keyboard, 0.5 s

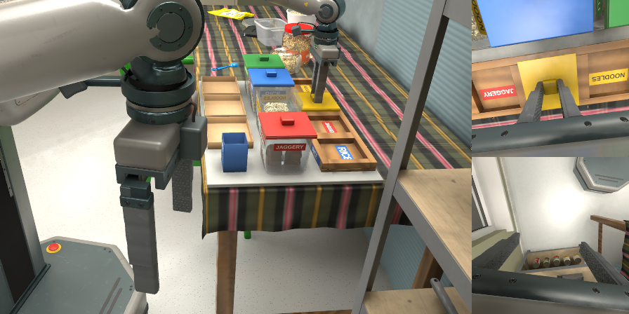R -67 362 401, 0 100 0, 17 0 99, 128. L 265 542 1244, -1 100 0, -10 0 100, 29. Base. Camera 607, 2 52 85, 100 -4 0

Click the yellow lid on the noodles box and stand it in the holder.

L> a15 r92 s26 x5
